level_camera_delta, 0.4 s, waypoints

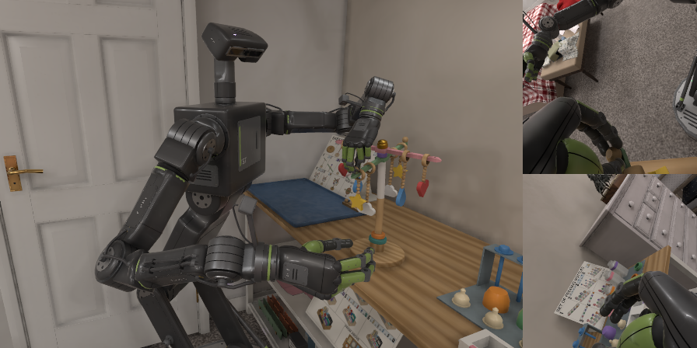R 163 284 537, 84 0 55, 54 8 -83, 30, tips 15 24 125, 24 69 126, 6 69 125, -10 40 66, -22 39 59. L 264 241 941, 12 99 11, 69 -16 70, 8, tips 16 -36 123, 24 -59 125, 6 -60 124, -10 -43 56, -22 -42 51. Base. Camera 1383, 0 27 96, 100 0 0

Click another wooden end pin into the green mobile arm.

R500500500500500500501t500500500i500501500m500499500r500500499l500500500 L501509502503500501492t499482493i498508497m500512495r500500500l500500500
